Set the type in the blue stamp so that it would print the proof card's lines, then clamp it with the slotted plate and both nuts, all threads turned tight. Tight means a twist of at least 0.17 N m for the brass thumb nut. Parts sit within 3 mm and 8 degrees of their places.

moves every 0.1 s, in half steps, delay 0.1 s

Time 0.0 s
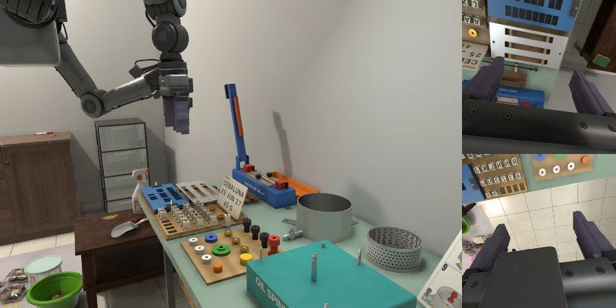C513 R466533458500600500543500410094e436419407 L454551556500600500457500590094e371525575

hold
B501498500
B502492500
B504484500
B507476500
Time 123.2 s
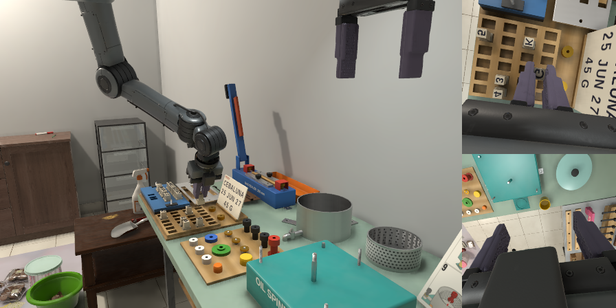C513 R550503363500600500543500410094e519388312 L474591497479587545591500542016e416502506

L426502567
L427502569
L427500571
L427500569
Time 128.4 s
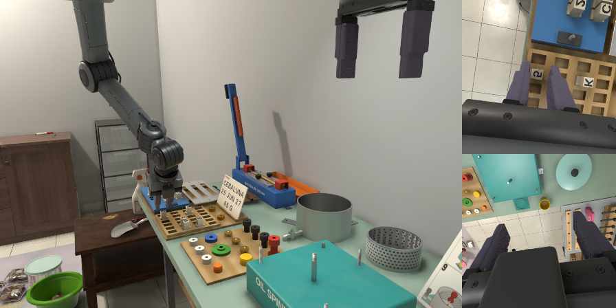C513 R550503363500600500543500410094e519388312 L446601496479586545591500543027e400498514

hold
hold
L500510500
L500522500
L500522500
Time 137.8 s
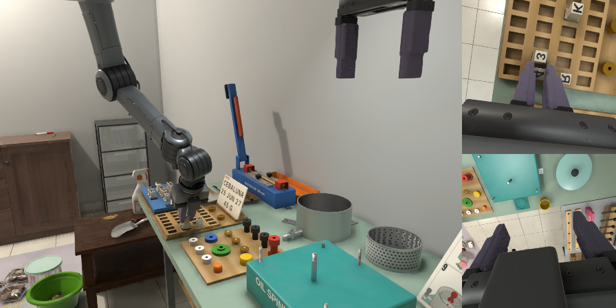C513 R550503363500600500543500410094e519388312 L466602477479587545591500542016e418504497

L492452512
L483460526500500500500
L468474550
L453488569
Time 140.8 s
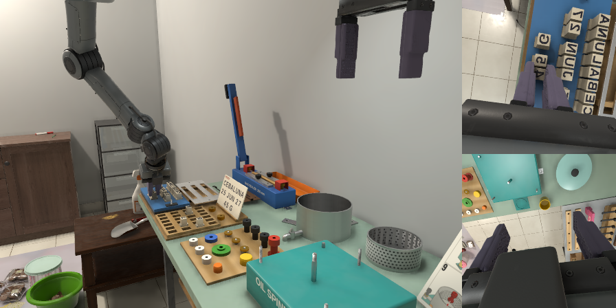C513 R550503363500600500543500410094e519388312 L430602531479587545591500542016e384487525

hold
hold
hold
hold
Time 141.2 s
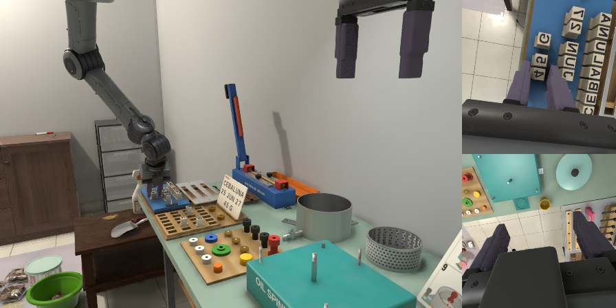C513 R550503363500600500543500410094e519388312 L430602531479587545591500542027e384488525

hold
L500484500
L500470502
L506476511498500498500
L515488521493500497489
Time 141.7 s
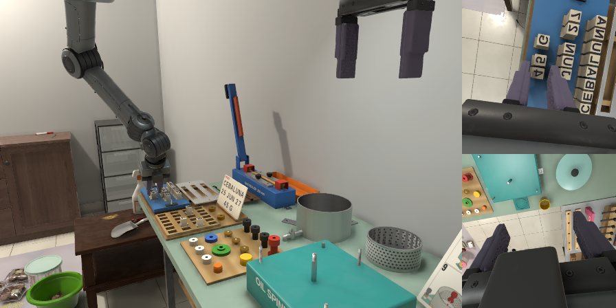C513 R550503363500600500543500410094e519388312 L431598531479587545591500542027e382486526

L529494541487500495500
L541496559480500492500
L545498566478500490500
L542500565479500490500
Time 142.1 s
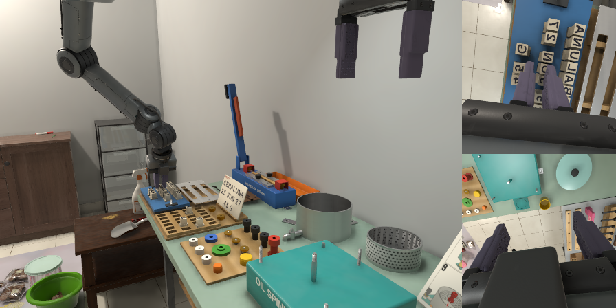C513 R550503363500600500543500410094e519388312 L437597540483591536591500542016e380486524

L542502565479500490500
L544502564479498490500
L540506555481500490500
L532512544484500491500
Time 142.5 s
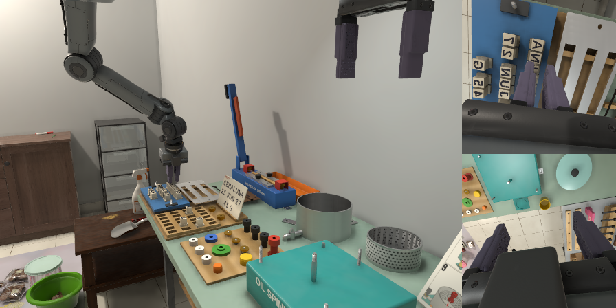C513 R550503363500600500543500410094e519388312 L446598554490597521590500543016e386489524

L518520527
L509526512
L500526502
L498520500
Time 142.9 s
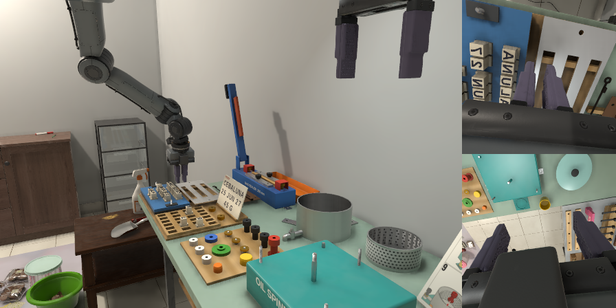C513 R550503363500600500543500410094e519388312 L451603561493599514590500543016e395491526

L500510500
L500504500
hold
hold
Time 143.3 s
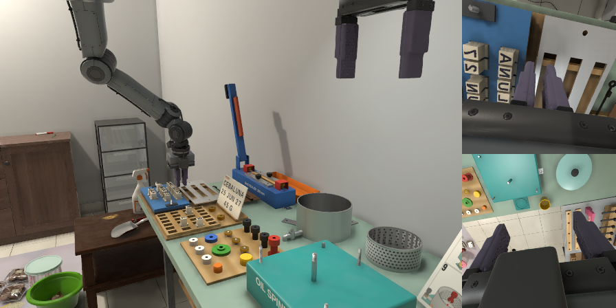C513 R550503363500600500543500410094e519388312 L451605561493599514590500543016e396491526

L500510498
L500520498
L500522498
L500516502
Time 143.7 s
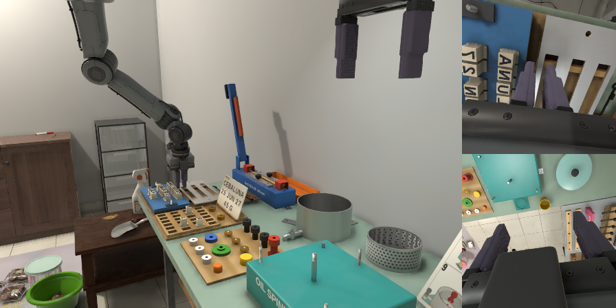C513 R550503363500600500543500410094e519388312 L450607560493599514590500543016e398491525

L500510500
L500506500
hold
hold
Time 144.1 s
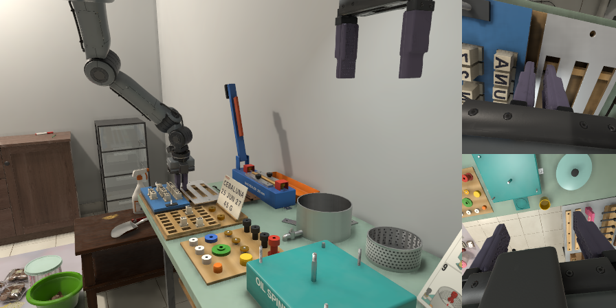C513 R550503363500600500543500410094e519388312 L450610561493599514590500543016e400492525

L502500500500500500484
hold
hold
hold
hold
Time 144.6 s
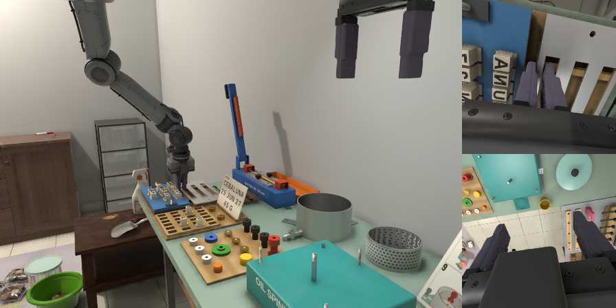C513 R550503363500600500543500410094e519388312 L451610561493599514590500543008e400492525

hold
hold
L500496500500500498500
L500490500499500496500
L500478502499500494500
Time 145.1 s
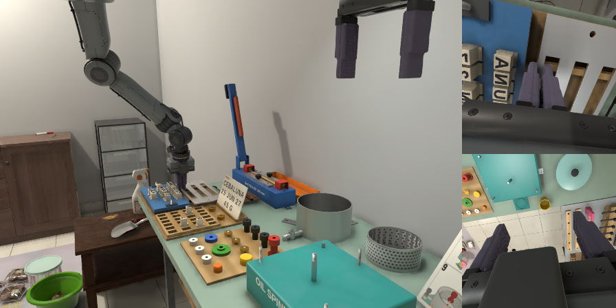C513 R550503363500600500543500410094e519388312 L451609560494599514590500543008e400492525

L500470502498500492500
L500464500498500492500
L500466500
L500480500
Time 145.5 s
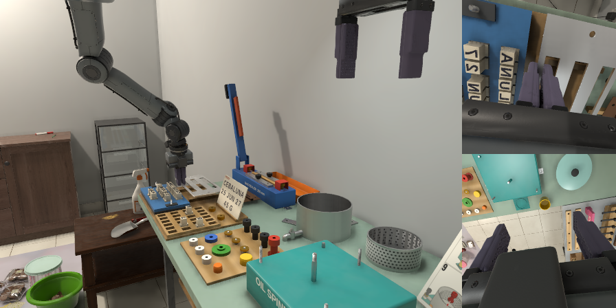C513 R550503363500600500543500410094e519388312 L451603560498599513590496543008e393490526

L500494502500500498500
hold
hold
L500488500500500502500
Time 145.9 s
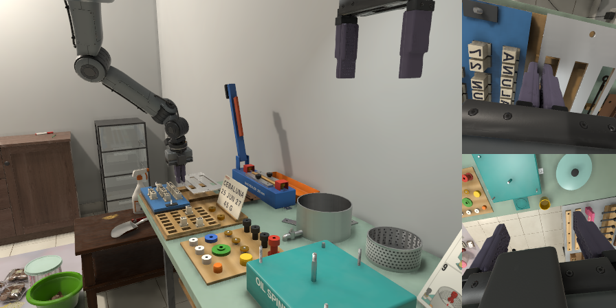C513 R550503363500600500543500410094e519388312 L450601561499599513590495543008e391489526

L498478498501500506500
L489480496
L478486490
L457492480
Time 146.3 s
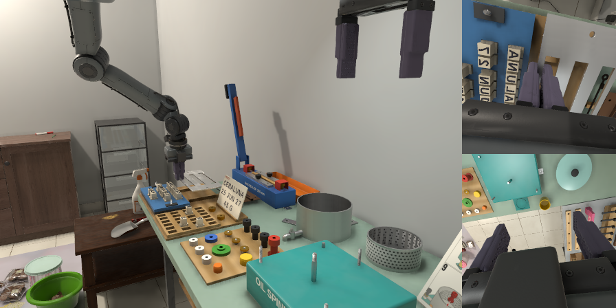C513 R550503363500600500543500410094e519388312 L448597559496599514590498543008e388488527

L441494472
L434496467e438480487
L434498469
L434500469
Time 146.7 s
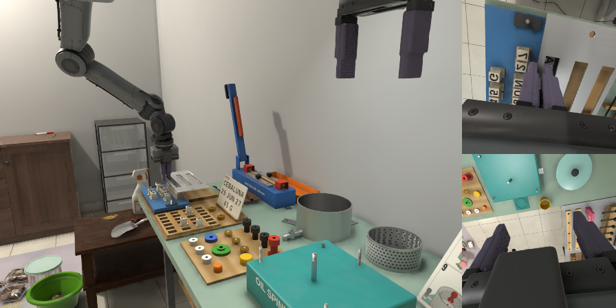C513 R550503363500600500543500410094e519388312 L434597553496599514590498543008e375483525

L435500471
L443504473
L454510477
L472510485
